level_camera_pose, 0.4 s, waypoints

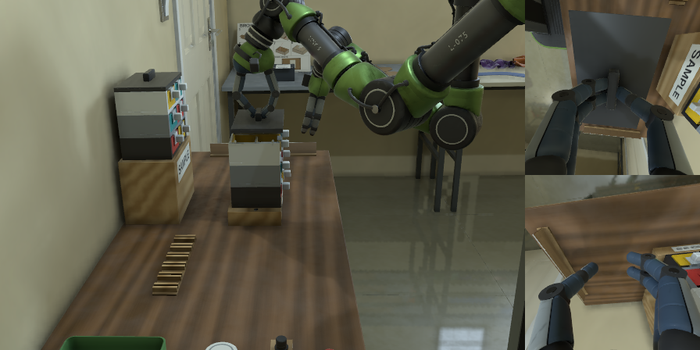R 112 407 1458, -25 97 1, -7 -1 -100, 40, tips 0 -29 145, 12 28 147, -12 28 146. L -18 307 1238, 6 100 0, -100 6 6, 7, tips 0 12 144, 12 -13 146, -12 -12 146. Base. Camera 542, -1 35 94, 100 3 0
R528602615475597501493499400040t500500500i500500500m500500500 L496577559506600500400506506007t500500500i500500500m500500500 B500500500

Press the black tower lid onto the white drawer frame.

R528601614475597501493499400041t500499501 L494580560506600500400506506000t500473485i500524487m500527485
